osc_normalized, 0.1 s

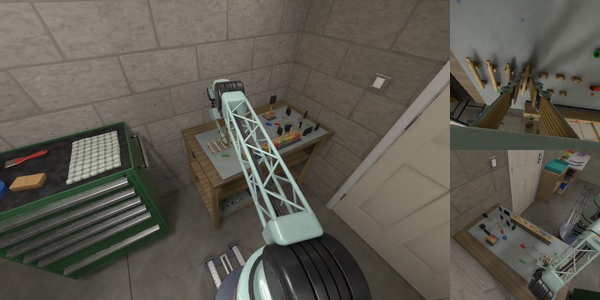R 877 -293 42, -57 -1 -82, 1 -100 0, 26. Base. Camera 52 171 860, 63 -34 -70, -48 -88 0

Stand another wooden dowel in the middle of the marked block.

[0.000, 0.000, 0.000, 0.000, 0.000, 0.000, 1.00, 0.000, 0.000, 0.000]
